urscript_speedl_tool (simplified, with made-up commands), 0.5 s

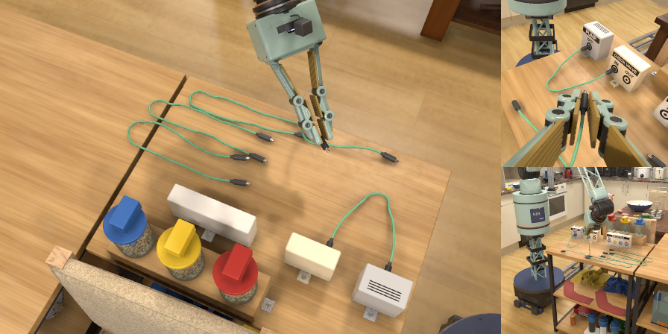R 110 895 513, 33 64 -70, -91 1 -42, 11. Base. Camera 1795, -3 90 44, 100 3 0

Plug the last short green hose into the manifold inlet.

speedl(in_tool([-0.030, 0.140, 0.022, -0.56, 0.00, 0.47]), a=5)
rq_move(255)
set_base([0.000, 0.000, 0.000])
